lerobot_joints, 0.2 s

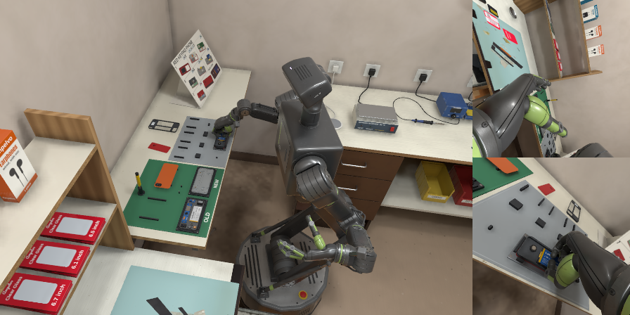R joints -29 33 30 135 33 -77 18, 307 -398 12, 1 0 -100, 97 -25 1, 0, tips 17 37 102, 19 55 103, 7 44 66, -10 42 59, -22 41 53. L joints -37 -8 97 135 137 -88 57, 117 347 266, 57 -77 28, -81 -49 32, 96, tips 15 12 123, 21 -106 124, 4 -106 125, -13 -107 122, -28 -104 102. Torso joints 415. Base. Camera 372 950 1193, -8 -71 -70, -100 8 2
{"right_j1.pos": -28.9, "right_j2.pos": 32.5, "right_j3.pos": 29.9, "right_j4.pos": 135.0, "right_j5.pos": 32.9, "right_j6.pos": -77.4, "right_j7.pos": 18.5, "right_grip.pos": 0, "right_thumb_x.pos": 17.3, "right_thumb_y.pos": 36.7, "right_thumb_z.pos": 102.4, "right_index_x.pos": 19.3, "right_index_y.pos": 55.4, "right_index_z.pos": 103.1, "right_middle_x.pos": 6.5, "right_middle_y.pos": 43.9, "right_middle_z.pos": 65.8, "right_ring_x.pos": -10.1, "right_ring_y.pos": 41.7, "right_ring_z.pos": 58.6, "right_little_x.pos": -21.7, "right_little_y.pos": 40.8, "right_little_z.pos": 52.8, "left_j1.pos": -36.7, "left_j2.pos": -7.8, "left_j3.pos": 97.0, "left_j4.pos": 134.6, "left_j5.pos": 136.6, "left_j6.pos": -88.3, "left_j7.pos": 57.1, "left_grip.pos": 100, "left_thumb_x.pos": 15.0, "left_thumb_y.pos": 12.0, "left_thumb_z.pos": 123.1, "left_index_x.pos": 21.1, "left_index_y.pos": -105.7, "left_index_z.pos": 124.2, "left_middle_x.pos": 4.0, "left_middle_y.pos": -106.2, "left_middle_z.pos": 125.3, "left_ring_x.pos": -12.6, "left_ring_y.pos": -106.9, "left_ring_z.pos": 121.5, "left_little_x.pos": -28.2, "left_little_y.pos": -104.4, "left_little_z.pos": 102.2, "t1.pos": 415.1, "forward.pos": 0.0, "left.pos": 0.0, "turn_left.pos": 0.0}

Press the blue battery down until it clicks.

{"right_j1.pos": -29.1, "right_j2.pos": 32.5, "right_j3.pos": 29.7, "right_j4.pos": 135.1, "right_j5.pos": 33.0, "right_j6.pos": -77.9, "right_j7.pos": 18.6, "right_grip.pos": 8, "right_thumb_x.pos": 17.3, "right_thumb_y.pos": 30.7, "right_thumb_z.pos": 106.4, "right_index_x.pos": 17.3, "right_index_y.pos": 63.4, "right_index_z.pos": 108.1, "right_middle_x.pos": 6.5, "right_middle_y.pos": 43.9, "right_middle_z.pos": 72.8, "right_ring_x.pos": -10.1, "right_ring_y.pos": 40.6, "right_ring_z.pos": 64.6, "right_little_x.pos": -21.7, "right_little_y.pos": 39.8, "right_little_z.pos": 56.8, "left_j1.pos": -36.7, "left_j2.pos": -7.8, "left_j3.pos": 97.0, "left_j4.pos": 134.7, "left_j5.pos": 136.6, "left_j6.pos": -88.3, "left_j7.pos": 57.2, "left_grip.pos": 100, "left_thumb_x.pos": 15.0, "left_thumb_y.pos": 11.9, "left_thumb_z.pos": 123.1, "left_index_x.pos": 21.1, "left_index_y.pos": -105.6, "left_index_z.pos": 124.2, "left_middle_x.pos": 4.0, "left_middle_y.pos": -106.2, "left_middle_z.pos": 125.3, "left_ring_x.pos": -12.6, "left_ring_y.pos": -106.9, "left_ring_z.pos": 121.5, "left_little_x.pos": -28.2, "left_little_y.pos": -104.4, "left_little_z.pos": 102.2, "t1.pos": 414.9, "forward.pos": 0.0, "left.pos": 0.1, "turn_left.pos": 0.0}
